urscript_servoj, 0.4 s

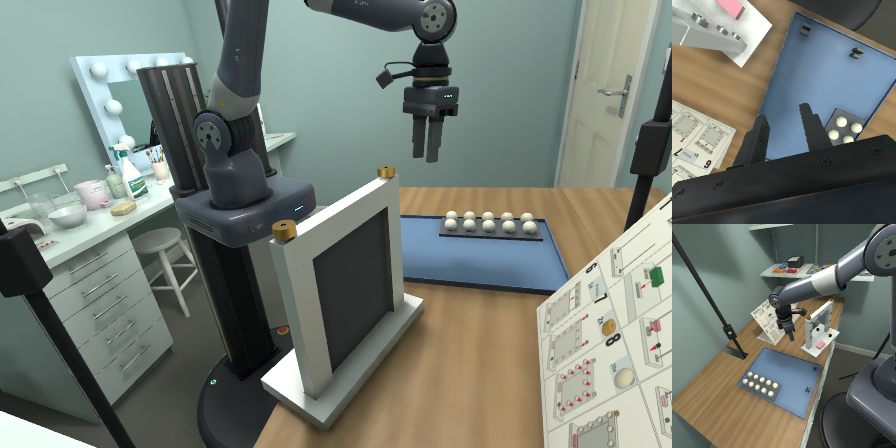R joints -23 35 77 -5 72 142, 496 171 271, -4 -10 -99, -89 46 -1, 38. Torso joints 580. Base. Camera 843 -413 454, -66 62 -43, 72 68 -12
servoj([-0.4092, 0.6129, 1.3497, -0.0803, 1.2542, 2.4832])
rq_move(167)
set_torso([0.580])
set_base([0.000, 0.000, 0.0000])

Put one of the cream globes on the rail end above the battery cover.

servoj([-0.5666, 0.7732, 1.2701, -0.0945, 1.2244, 2.6174])
set_base([0.000, 0.000, -0.0001])
